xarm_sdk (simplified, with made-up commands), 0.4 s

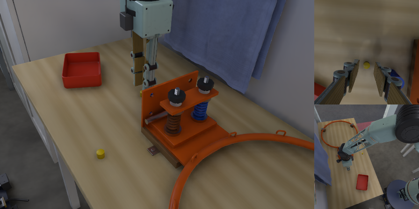R 494 722 51, 0 0 -100, 100 -8 0, 40. Camera 1007 358 465, -61 50 -62, 60 80 5
arm.set_servo_cartesian([493.8, 721.6, 50.9, -180.0, -0.1, 85.1])
arm.set_gripper_position(191)

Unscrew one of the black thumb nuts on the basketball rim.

arm.set_servo_cartesian([524.2, 726.8, 139.6, -180.0, 0.3, 79.6])
arm.set_gripper_position(228)
